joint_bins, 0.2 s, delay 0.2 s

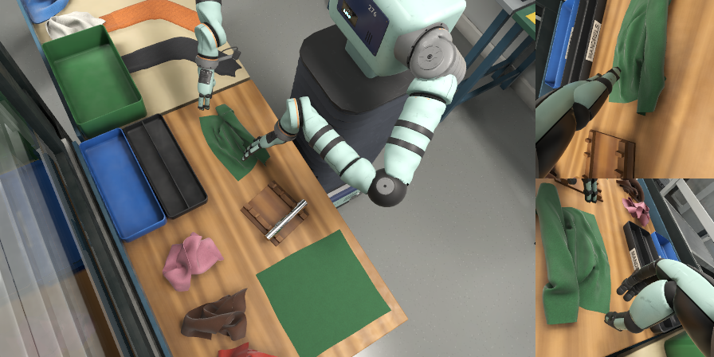R joints 77 57 -97 105 61 -31 46, 476 -125 874, 0 0 -100, 67 74 0, 27, tips 13 20 105, 18 59 105, 4 60 105. L joints 52 47 -69 121 67 -101 84, 385 125 864, -15 28 -95, -87 41 26, 25, tips 47 -87 63, 23 -120 81, 4 -128 86. Torso joints 293. Base. Camera 751 552 1938, -27 -31 -91, -87 49 8

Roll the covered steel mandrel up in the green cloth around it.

144 112 108 111 162 148 87 64 128 128 128 128 129 128 128 130 128 131 123 125 122 127 123 127 78 128 128 128 128 128 128 128 128 128 128 128 128 128
